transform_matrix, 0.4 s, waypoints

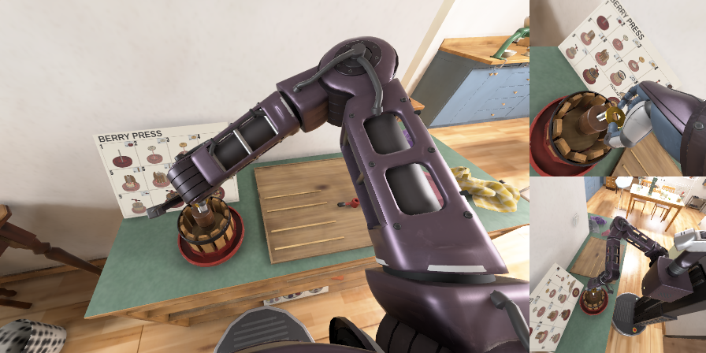R 419 96 1001, 0 0 -100, 95 30 0, 17, tips 14 18 91, 14 59 92, 5 37 56, -8 34 50, -18 34 45. Base. Camera 129 -15 1384, 67 -13 -74, -19 -98 0
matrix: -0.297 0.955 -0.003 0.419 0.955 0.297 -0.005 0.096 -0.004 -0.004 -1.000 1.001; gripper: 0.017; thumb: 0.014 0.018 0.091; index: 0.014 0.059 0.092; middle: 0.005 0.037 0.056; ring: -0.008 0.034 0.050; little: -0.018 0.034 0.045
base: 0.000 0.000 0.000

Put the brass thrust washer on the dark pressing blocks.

matrix: -0.298 0.955 -0.001 0.421 0.955 0.298 -0.001 0.108 0.000 -0.001 -1.000 0.998; gripper: 0.002; thumb: 0.014 0.020 0.090; index: 0.015 0.055 0.091; middle: 0.005 0.037 0.055
